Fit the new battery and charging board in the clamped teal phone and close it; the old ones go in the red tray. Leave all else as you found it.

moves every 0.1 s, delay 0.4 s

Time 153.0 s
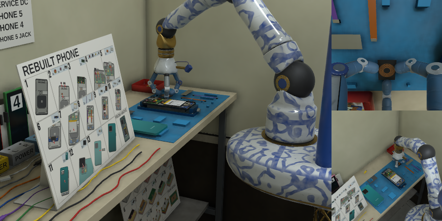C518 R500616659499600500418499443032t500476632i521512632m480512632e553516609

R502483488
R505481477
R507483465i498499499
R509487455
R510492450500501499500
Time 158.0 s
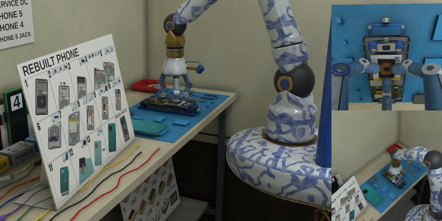C518 R507608619500600500417500444023t500479632i516509632m484509632e565500585

Rt500501499i498499499m502499499
R500501500t500506498i494497497m506497497
R500504499t500499502i505503503m495503503
R501506499t500499502
R501506500i505503503m495503503
R500506500
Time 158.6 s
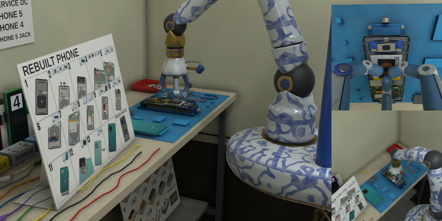C518 R507608619500600500417500444011t500484630i510506629m490506630e565500585

R500507500
R500508500
Rt500499502i502501502m498501502
R500506500
R500504500t500499503i502501503m497501503
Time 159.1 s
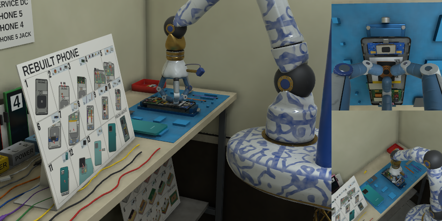C518 R507610619500600501417500444016t500484631i514508631m487508631e564500586

R500500500
R500497500t500498503i502501503m497501503
R500496500i502501503
Ri501500501
Rt500500499i500500499m501500499
R500499500
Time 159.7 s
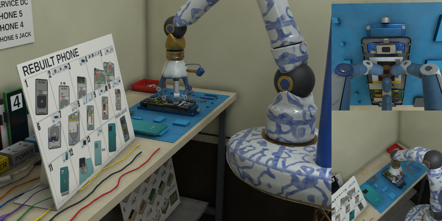C518 R507610619500600501417500444017t500484633i514509633m485508633e564500586

Rt500501499i499500499
R501497502500500501500t500502499i498499499m502499499
R502493507
R504491516501500502500
R507493526501500503500
R510496536502500504500
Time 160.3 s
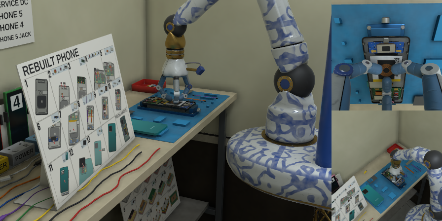C518 R507609619500600500417500444019t500482633i515509633m485509633e565500585

R512499543502500505500
R513503547503501505500
R512507547503501505500
R511511540503500505500
R509514532502500504500
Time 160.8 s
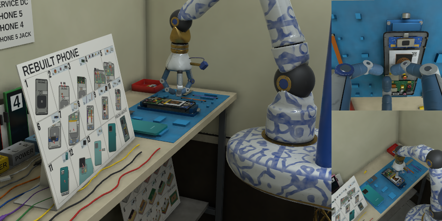C518 R510606630496600502418497443016t500484632i514508633m486508632e568499587

R506515522502500503500
R503514512
R502510504
R500504501
hold
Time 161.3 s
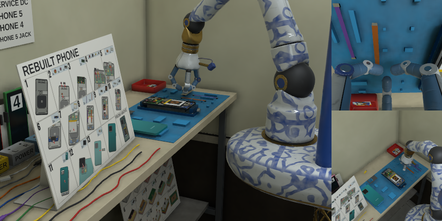C518 R517610652487599506418493444016t500484632i514508632m486508632e569503597

hold
hold
R500503501500502500500
R499507502500503500500
R499507502
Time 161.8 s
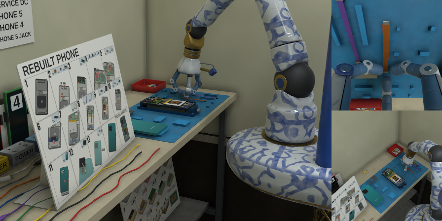C518 R517614656486599507418492443016t500484632i514508632m486508632e568505600

R499505501
R500502500
hold
hold
Rt500502500i498498500m502498500
Rt500504500i496497500m504497500
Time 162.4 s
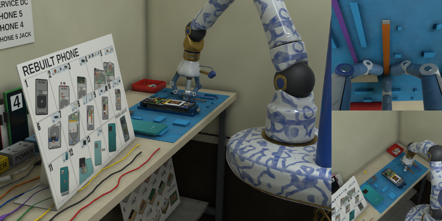C518 R517617656486599507416492446016t500484632i514508632m486508632e567506602

Rt500504500
Rt500499500i499500500m501500500
Rt500501500i498499499m502499499
Rt500501499
hold
Rt500502500i499500500m501499500
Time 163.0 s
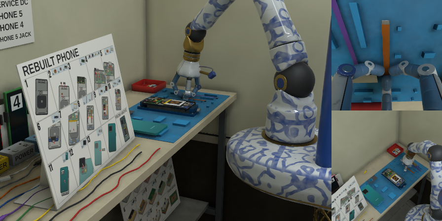C518 R517617656486599508416492446009t500487632i511506633m489506633e567506602

Rt500501500
hold
Ri498498499m501500499
hold
hold
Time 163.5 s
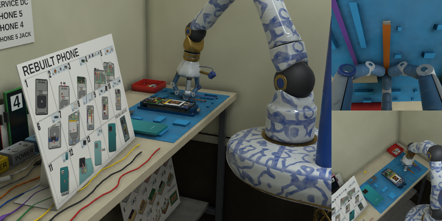C518 R517617656486599508416492446006t500488632i509506632m491505632e567506602

R500498500
R500495500
R500490499
R498485497
R493482490500500499500
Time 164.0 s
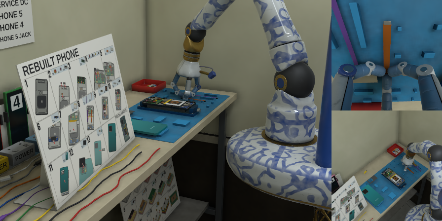C518 R517617656486599508416492446005t500488632i509506632m492505631e567506602

R488481482499499498500
R483483472499499497500
R479486466498499497500
R477492463498499497500
R478496465498499497500
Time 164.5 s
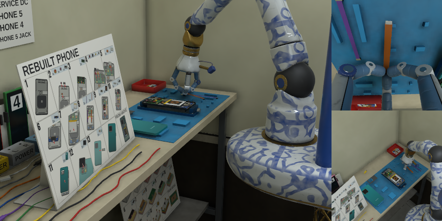C518 R516611654486599508416493446004t500488632i508505632m492505631e568503598

R481499470
R485502477499499498500t500501500
R490504484
R494504490
R497502495499500500500m501499500
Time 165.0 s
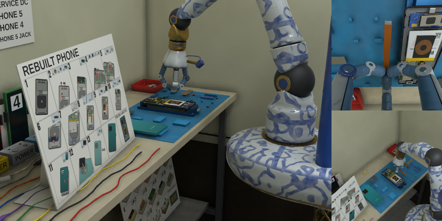C518 R505605637491600505417496444004t500489632i508504632m492505631e565501590

R499501498
hold
hold
R500504500499497499500t500501499
R499508499499495499500
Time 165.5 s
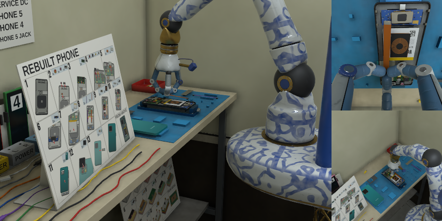C518 R500606629493600504417497444003t500489632i508504632m492505631e562502589

R499509499
R500508500
R501506500500500500500
R500504500
R500502500
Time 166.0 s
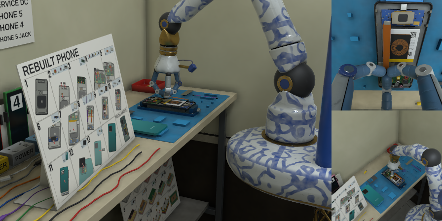C518 R499608629494600502420497441003t500489632i508504632m493504631e561503590

hold
hold
R500500500
hold
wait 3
Rt500499501i501501500m498501501
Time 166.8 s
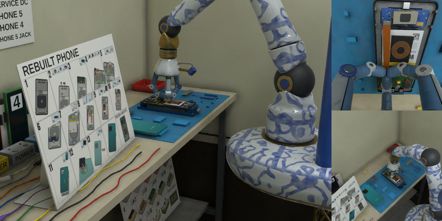C518 R499610629494600502420497440003t500489632i508505632m493504631e560503591

Rt500497501i504502501m496503502
Rt500496501i505503501m494503502
Rt500495501i505503501m494503502
Rt500496501m495503501
R500499500t500498500m495503501
R500496500500500501500t500500501m496503502
R500494500501501503500t500501500m498501501
R501494501503503506500m501499500
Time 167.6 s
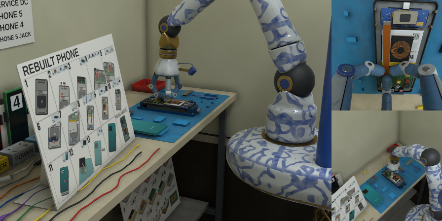C518 R499610629494600502420497440011t500486632i512507633m489506632e560503591

R501496501504504507500
R501498500503503505500m502499500
hold
hold
hold
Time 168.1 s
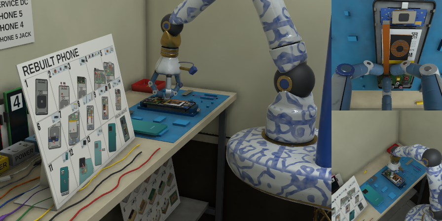C518 R499609629490599504419494441016t500485633i513508633m485509633e563502589

Rt500504500i496497500m504498500
Rt500505500m505497500
Rt500505500i496497500
Rt500505500i495497500m505497500
Rt500505500i495498500m505497500
Rt500505500i495498500m505497500
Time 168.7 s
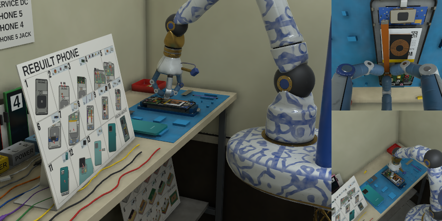C518 R499608629486599507418492443011t500487633i512507633m488507633e565500587

R503500499499500499500t500502499i498499498m502499498
R509500496498499495500t500503497i495497496m505497496
R514501494497498492500t500504497i495497496
R515501493496499492500i495497497
R513502494496499493500
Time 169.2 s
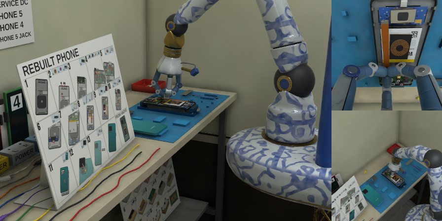C518 R499608629486599507418492443000t500493634i507504634m493504635e565500587

R509503496497499495500
R505504498
R502504499500500498500
R501505500500500499500
R500508500t500508494i489493491m511493491
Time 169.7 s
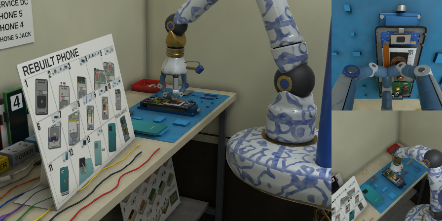C518 R506609625498600501419499442000t500493633i507504633m494504634e564501588

R500509500t500514489i481489483m519489483
Rt500518485i476486476m524486476
R501506500i477487478
R501504500t500517487
R500501500
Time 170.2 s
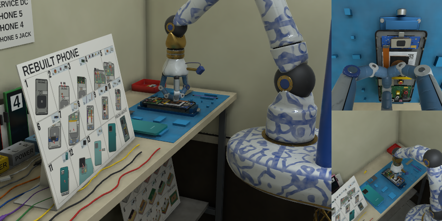C518 R507610625499600501419500442000t500494632i506504632m494504632e563501588

R500498500
R500496500t500517486
R500496500
Rt500516486i479487478m522487477
Rt500512490i483490484m518490483
Rt500508493i487493489m513493489
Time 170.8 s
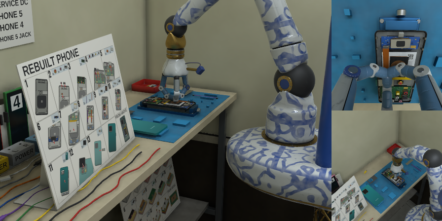C518 R507610625499600500419500442000t500495632i506504632m495504632e564501588

R501498502t500506495i490495491m511495491
R503495506t500500497i496499495m504499495
R506492512500500501500t500491500i505504499m494504499
R510492520501500502500t500487501i510506501m490507500
R514495528502501503500
R518498535502501504500t500495501m494504501
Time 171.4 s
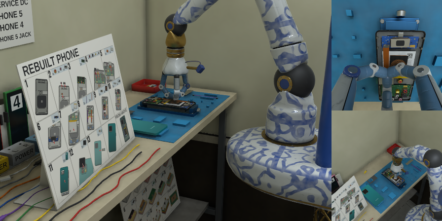C518 R507609625499600500419500442000t500494632i506504632m495504633e564501588

R520500540502500504500i502501500m498501501
R522502542502500504500t500501500m500499500
R521504541502501504500i499499500
R520507540502501504500t500501500
R518510536502501504500
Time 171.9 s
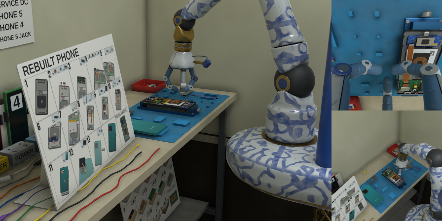C518 R514606638495600502418497442020t500482632i515509633m486510632e568500590

R515513528502501503500t500501500m500499500
R511514520502500502500t500501500i499499500m501499500
R505513512m501499500
R502509505501500501500
R501504501
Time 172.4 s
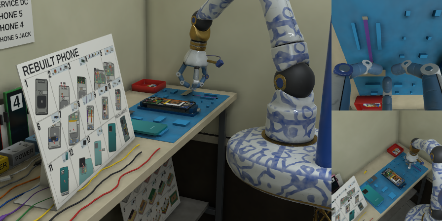C518 R525609659488599505418493443018t500483632i515509633m485509632e571503599

hold
hold
R501504500500501500500
R502507500
R502506500
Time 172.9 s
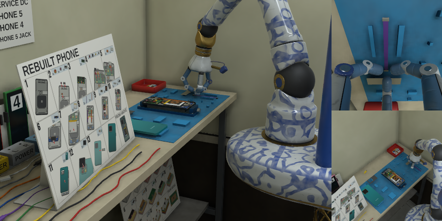C518 R528614665485599507418492443016t500484632i514508633m486508632e572505604

R501504499
R500502499500500499500
hold
R500500500
hold
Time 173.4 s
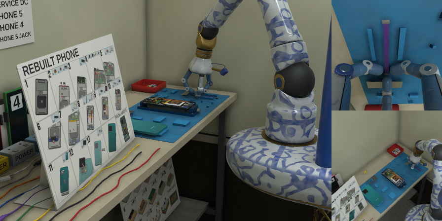C518 R529616665485599507418492444016t500484632i514508633m486508632e571506605

Rt500502500i498498500m502498500
Rt500505500i496497500m504497500
Ri496497500
Rt500504500i496498500m504498500
Rt500501499i498499498m502499499
Rt500501500i499500500m501499500
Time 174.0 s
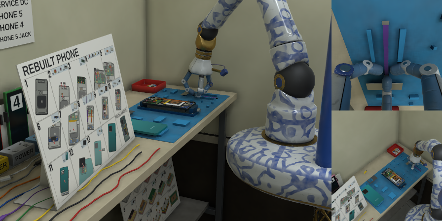C518 R529617665486599507418493444015t500484632i513508633m487508632e571506605

Rt500501500i498499499m501499499
Rt500501500
hold
R500498500m502499499
R500495500
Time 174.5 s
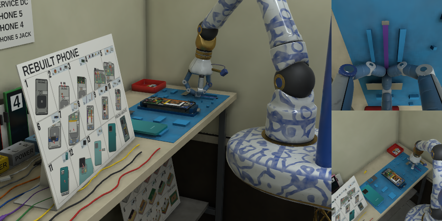C518 R529617665486599507418493444005t500489632i509505632m491505632e571506605

R499490498
R497486495m501500500
R491484488
R485484480500500499500
R479485471499500498500
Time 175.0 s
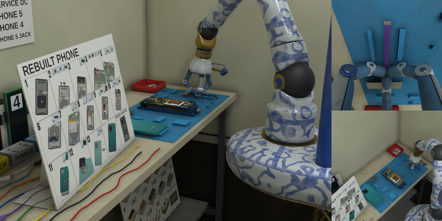C518 R529616665486599507418493444002t500490632i508504632m492504631e571506604

R475488465t500501500
R473491462499500498500
R472494461499500498500
R471496460498500498500
R471497460498499498500
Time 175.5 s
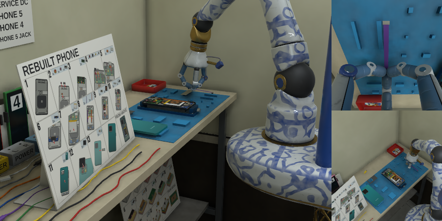C518 R522608656487599507418493444002t500490632i508504632m493504631e571502597

R472498462499499498500m500500501
R474500464499500498500
R479502470m499500501
R483503476499500499500
R488503483
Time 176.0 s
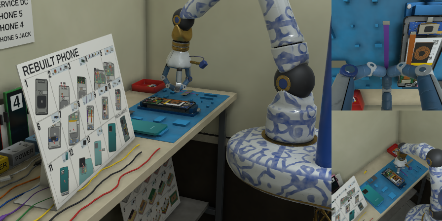C518 R507605635491599505418495444002t500490632i508504632m493504631e567500589

R492504489
Ri500501500
R499500499
hold
R500500500
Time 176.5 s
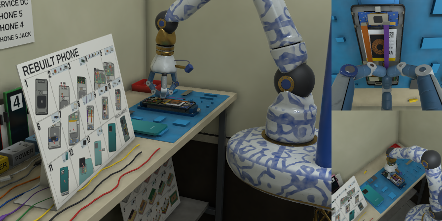C518 R496606620494600504417497444002t500490632i508504632m493504632e561501586

R500501500i500499500
R500505500499500501500
R500510500
R500509500500500501500
R500506500
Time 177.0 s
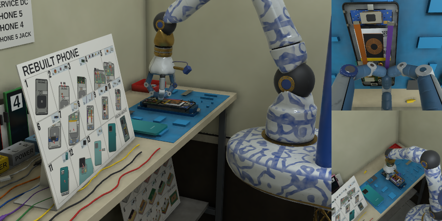C518 R495607619494600504417497444002t500491632i508505632m492504632e561501586

hold
hold
hold
Rt500499500i501501500m498501500
Rt500496500i503502500m496502500
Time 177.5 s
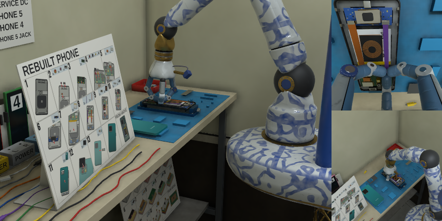C518 R495610619492600503418495444002t500491632i508505633m492504632e560502587

Rt500495500i505503500m495503500
Rm496503501
hold
Rm498501501
R500497500m498501501
R500494500500500501500
R500493499502500504500
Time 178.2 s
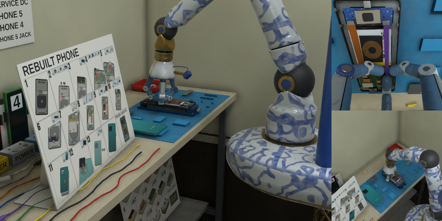C518 R495610619492600503418495444012t500486632i512507632m488507632e560502587

R500495499504500506500
hold
R500499500501500502500
hold
hold
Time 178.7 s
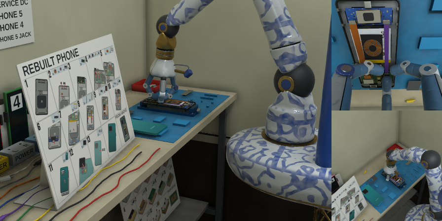C518 R494608619488599505418493444014t500486632i513508632m487508633e561501585

Rt500502500i498499500m502499500
Rt500505500i496497500m504498500
hold
Rt500504500i496497500m504497500
Rt500504500i496498500m504497500
Rt500504501i496498500m504497500
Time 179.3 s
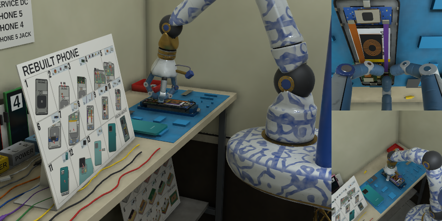C518 R494608619485599507418492443012t500486632i512507632m487507633e563500584

R501500499499500499500t500504501i495498500m505498500
R507500497498500497500t500501499i498499498m503499498
R513501495497500494500t500503498i496497497m505497497
R516501493496500492500i495497496
R515502493496501492500t500504498i495497497
